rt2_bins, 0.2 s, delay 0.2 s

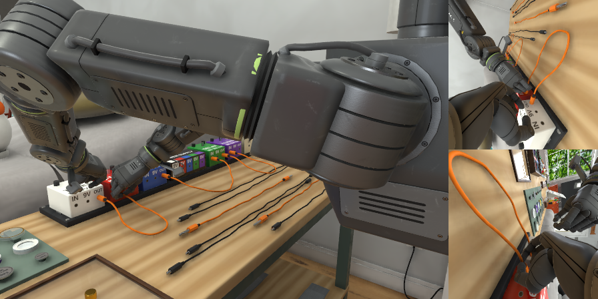R 702 28 801, 59 0 -81, 0 100 0, 0, tips 14 30 91, 16 46 92, 6 37 56, -8 35 50, -18 34 45. L 683 137 859, 64 0 -77, 0 100 0, 7, tips 15 -25 90, 15 -53 92, 5 -36 62, -8 -33 56, -18 -33 50. Base. Camera -15 512 1135, 59 -77 -25, -79 -61 -1

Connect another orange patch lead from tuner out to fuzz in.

0 127 126 136 136 116 128 231 128 128 128 128 128 128 128 128 128 128 128 128 128 128 128 128 128 127 121 115 128 234 128 128 128 128 128 128 128 128 128 128 128 128 128 128 128 128 128 128
